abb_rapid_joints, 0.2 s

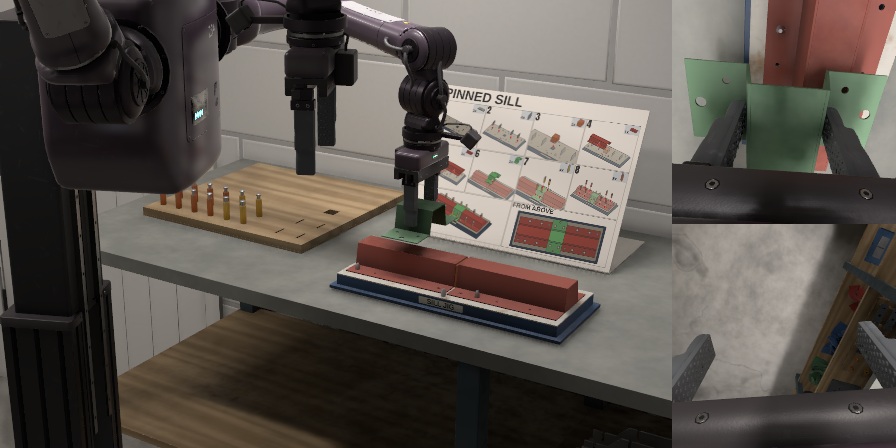R joints 2 137 27 126 -75 52 145, 350 -272 401, 0 0 -100, 0 100 0, 110. L joints 86 72 -96 112 -82 -5 -72, 408 335 121, -1 0 -100, -37 -93 0, 57. Torso joints 809. Base. Camera 593 -1474 746, -17 93 -33, 98 18 -1
T_ROB_R: MoveAbsJ [1.8,137.1,27.0,126.1,-74.9,52.2,144.8], vmax, fine, tool0;
T_ROB_R: g_MoveTo 110.0;
T_ROB_L: MoveAbsJ [85.9,71.9,-95.8,111.6,-81.8,-4.7,-72.4], vmax, fine, tool0;
T_ROB_L: g_MoveTo 57.2;
Set_torso [809.1];
Set_base [0.0,0.0,0.0];

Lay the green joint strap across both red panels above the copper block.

T_ROB_R: MoveAbsJ [1.8,136.9,27.2,126.1,-75.2,52.2,144.7], vmax, fine, tool0;
T_ROB_L: MoveAbsJ [93.7,61.5,-104.5,106.0,-78.6,-1.3,-68.4], vmax, fine, tool0;
T_ROB_L: g_MoveTo 47.4;
Set_base [0.1,-0.1,0.0];
